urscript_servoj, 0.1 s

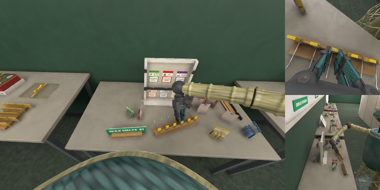R joints 95 14 69 100 -74 -94 -150, 598 47 61, -28 -36 -89, -79 61 0, 19. Torso joints 568. Base. Head 33 45. Camera 118 45 699, 59 39 -71, 55 -84 0
servoj([1.6576, 0.2475, 1.2128, 1.7380, -1.2938, -1.6354, -2.6160])
rq_move(211)
set_torso([0.568])
set_base([0.000, 0.000, 0.0000])
set_head([0.5812, 0.7832])

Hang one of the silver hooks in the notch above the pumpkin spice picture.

servoj([1.6078, 0.2598, 1.2591, 1.7347, -1.3355, -1.6753, -2.6044])
rq_move(225)
set_torso([0.575])
